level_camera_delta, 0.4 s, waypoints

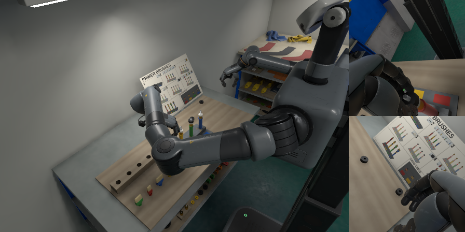R 288 701 1149, 0 100 0, -96 0 26, 34, tips 17 21 124, 26 72 125, 6 72 124, -13 40 66. L -64 718 742, 1 100 1, -100 1 -5, 17, tips 16 -28 123, 25 -64 125, 6 -61 124, -14 -43 56. Camera 875, -4 63 78, 100 6 0

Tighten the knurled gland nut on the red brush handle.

R500500499500500500499t500500500i500501500m500500500r500500499 L500498498500502500502t500501500i500499500m500498500r500500500
